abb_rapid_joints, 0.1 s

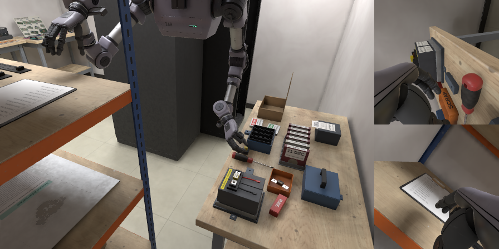R joints 38 23 123 -155 106 -170, 536 -224 543, 26 -1 -97, 97 5 26, 96, tips 15 -12 123, 26 105 124, 5 106 125, -16 106 122, -40 102 103. L joints -39 2 86 -99 -41 57, 208 374 82, 4 85 -53, -100 5 0, 46, tips 15 -16 124, 23 -77 125, 5 -77 125, -11 -40 66, -27 -38 59. Torso joints 749. Base. Camera 1144 476 755, -79 -33 -52, -39 92 0
T_ROB_R: MoveAbsJ [38.3,23.1,122.8,-155.2,106.4,-169.8], vmax, fine, tool0;
T_ROB_R: g_MoveTo 96.0;
T_ROB_R: Set_thumb [15.0,-12.0,123.1];
T_ROB_R: Set_index [25.9,105.4,124.4];
T_ROB_R: Set_middle [5.0,106.3,125.3];
T_ROB_R: Set_ring [-16.1,106.2,121.7];
T_ROB_R: Set_little [-39.7,102.0,103.2];
T_ROB_L: MoveAbsJ [-38.9,1.7,86.3,-98.6,-40.6,57.3], vmax, fine, tool0;
T_ROB_L: g_MoveTo 45.9;
T_ROB_L: Set_thumb [14.8,-16.2,124.3];
T_ROB_L: Set_index [23.2,-77.3,125.2];
T_ROB_L: Set_middle [5.0,-76.9,124.9];
T_ROB_L: Set_ring [-11.3,-40.0,65.7];
T_ROB_L: Set_little [-27.0,-37.5,59.3];
Set_torso [748.9];
Set_base [0.0,0.0,0.0];

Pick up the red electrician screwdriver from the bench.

T_ROB_L: MoveAbsJ [-38.0,2.2,84.4,-97.7,-39.4,59.6], vmax, fine, tool0;
T_ROB_L: Set_thumb [14.8,-16.3,124.3];
T_ROB_L: Set_index [23.0,-78.0,125.2];
T_ROB_L: Set_middle [5.0,-76.9,124.8];
T_ROB_L: Set_ring [-11.4,-40.0,65.8];
T_ROB_L: Set_little [-27.6,-37.4,58.9];
Set_base [-0.1,0.0,0.0];
